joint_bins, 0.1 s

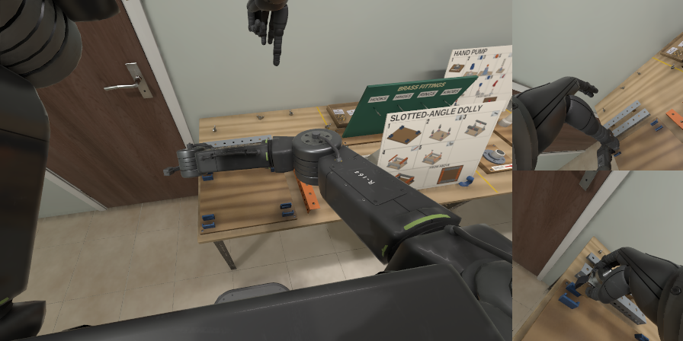R joints 70 -2 -98 74 24 -73 91, 567 113 107, 17 -1 -99, 99 1 17, 22, tips 14 22 104, 20 57 105, 6 57 105, -8 35 47, -18 35 43. L joints 122 -3 -98 67 89 -81 70, 558 -108 462, 0 0 -100, -100 0 0, 81, tips 13 11 103, 20 -89 104, 5 -90 105, -9 -33 55, -18 -33 50. Torso joints 784. Base. Head -9 54. Camera 127 -10 644, 57 -9 -82, -15 -99 0

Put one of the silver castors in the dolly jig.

124 128 131 127 124 128 125 25 128 128 128 128 128 128 128 128 128 128 128 128 128 128 128 128 128 128 128 128 128 128 255 128 128 128 128 128 128 128 128 128 128 128 128 128 128 128 128 128 128 128 128 128
